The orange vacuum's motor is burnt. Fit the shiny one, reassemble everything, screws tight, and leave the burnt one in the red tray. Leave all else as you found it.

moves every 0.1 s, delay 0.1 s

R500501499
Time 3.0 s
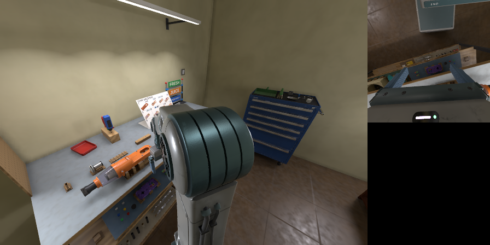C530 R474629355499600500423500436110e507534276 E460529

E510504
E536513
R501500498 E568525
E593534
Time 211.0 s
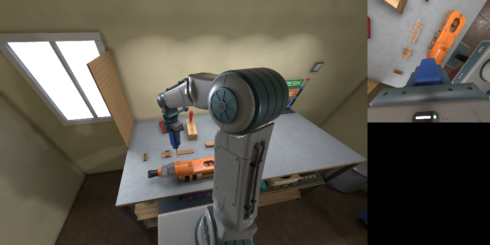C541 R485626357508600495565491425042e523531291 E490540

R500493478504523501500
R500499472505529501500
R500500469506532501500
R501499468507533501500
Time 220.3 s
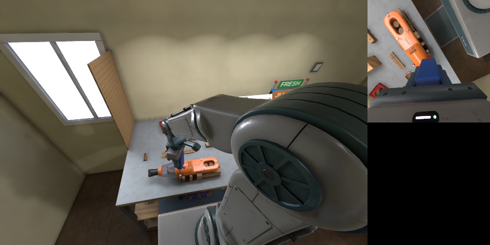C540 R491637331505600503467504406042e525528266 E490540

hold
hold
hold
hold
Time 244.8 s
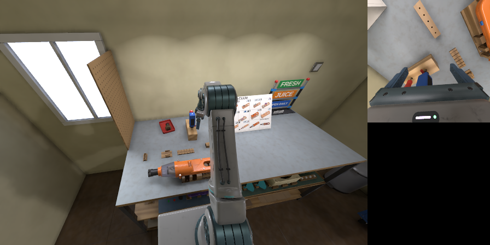C541 R526651413495600504450501413110e525553330 E490540

R490519479504534504500
R487524482504533504500
R486527484504533503500
R486529487505534502500
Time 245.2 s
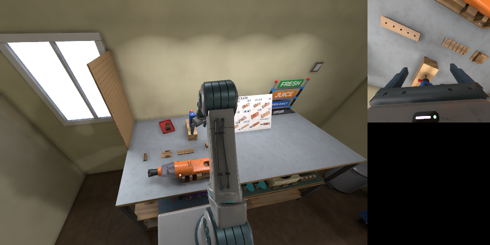C541 R521660405493599513414500449110e520550326 E490540

R486531490506532502500
R488535501511524503500
R492536512515514503500
R496529515513506502500
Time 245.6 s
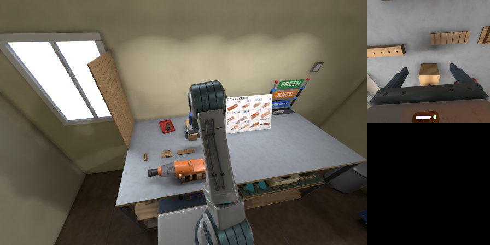C541 R516675403497596528401500488110e514553329 E490540

R499518512509502501500
R499508507505500501500
hold
hold
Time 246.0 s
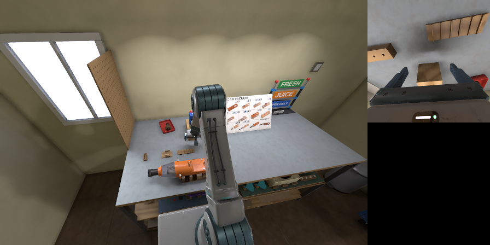C541 R515682407496592539400500491110e517556332 E490540

R500499500
hold
hold
hold
R500504506500500500497
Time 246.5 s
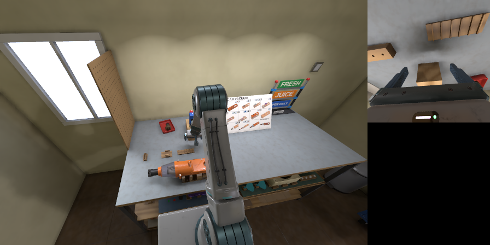C541 R515681407496592539400500491110e518556332 E490540

R500508513500500500491
R500511519
R500513520500499499500
R500511517
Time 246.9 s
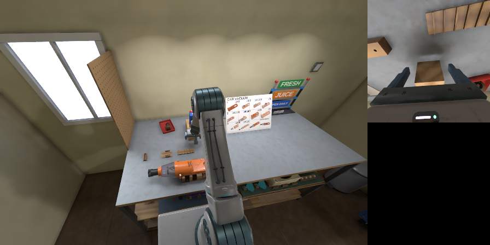C541 R515686414496592538400500490101e517561338 E490540

R500507513
R500503507
R500501502501500500497
R500500500501500500497
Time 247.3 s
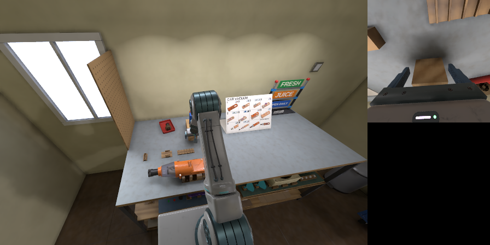C541 R515688418497592539400501490098e516564340 E490540

hold
hold
R500500500500500500460
R500500500500500500460
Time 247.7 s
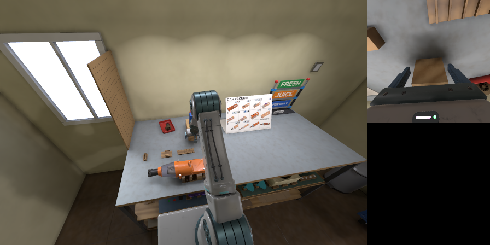C541 R515688418497592539400500490070e516564340 E490540

R501500500500500500460
R501500500500500500490
R501500500500500500490
R500500500500500499490
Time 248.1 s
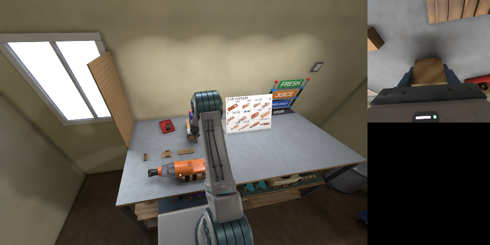C541 R515688418496592539401500490070e518564340 E490540

hold
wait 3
R500500507
R499500515
R498500522
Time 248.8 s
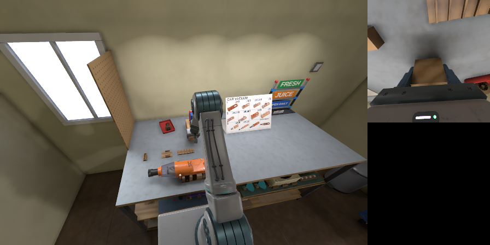C540 R515688420495592539401500490070e517566341 E490540

R498500523
R499500523e487514507
R499499524e487515507
R498499524
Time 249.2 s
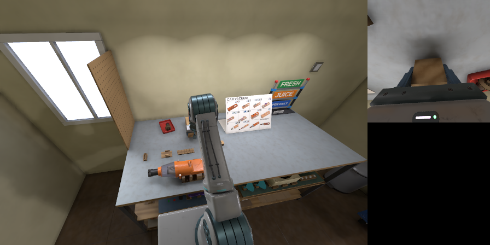C541 R514688429495592538401499490070e513572345 E490540

R498499523
R498499520
R499499516
R500499509
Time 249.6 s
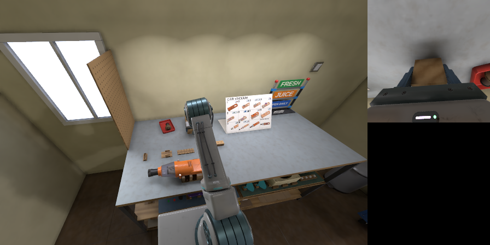C541 R513688438495592538401499490070e511577348 E490540

hold
R501499501501501499500
hold
hold
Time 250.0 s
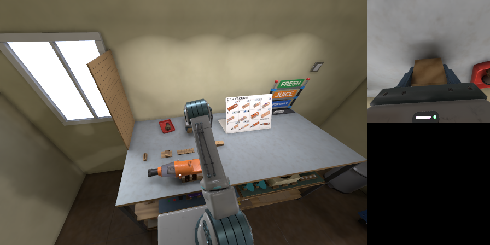C541 R513688439495592538401499489070e511578348 E490540

R501499501501501499529
hold
hold
hold
